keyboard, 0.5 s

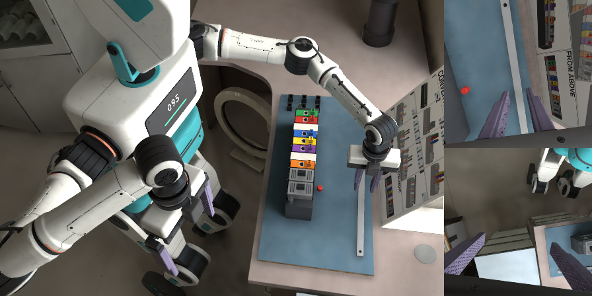R -146 725 352, 0 100 0, 48 0 88, 128. L 301 1063 653, 0 100 0, 98 0 -22, 33. Base. Camera 1138, -9 78 62, 99 11 0

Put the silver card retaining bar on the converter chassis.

L> f46
